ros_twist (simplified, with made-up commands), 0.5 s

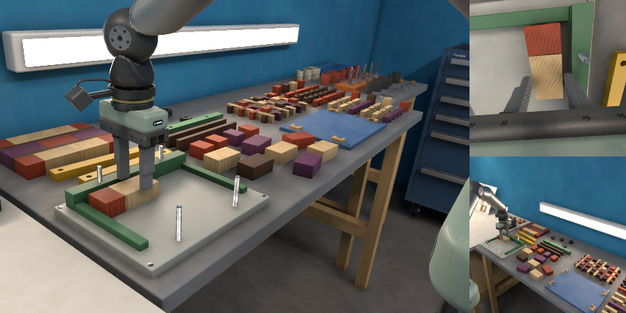R 574 297 58, 0 0 -100, 100 0 0, 47. Base. Camera 100 683 351, 54 -75 -38, -79 -60 7

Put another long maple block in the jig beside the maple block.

twist: {linear: {x: -0.028, y: -0.160, z: 0.020}, angular: {x: 0.00, y: 0.00, z: 0.00}}
gripper: {position: 0.058}
cmd_vel: {linear: {x: 0.000, y: 0.000}, angular: {z: 0.000}}
